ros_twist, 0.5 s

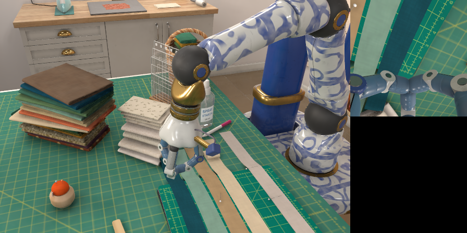R 156 -489 81, 3 -13 -99, -11 -99 13, 0, tips 0 -7 132, 7 4 133, -7 3 133. Camera 632 -639 545, -81 25 -54, 30 96 1

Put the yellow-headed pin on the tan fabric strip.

twist: {linear: {x: 0.034, y: 0.160, z: -0.067}, angular: {x: 0.31, y: 0.19, z: 0.28}}
gripper: {position: 0.000}
thumb: {thumb_x: 0.000, thumb_y: 0.000, thumb_z: 0.000}
index: {index_x: 0.000, index_y: 0.000, index_z: 0.000}
middle: {middle_x: 0.000, middle_y: 0.000, middle_z: 0.000}
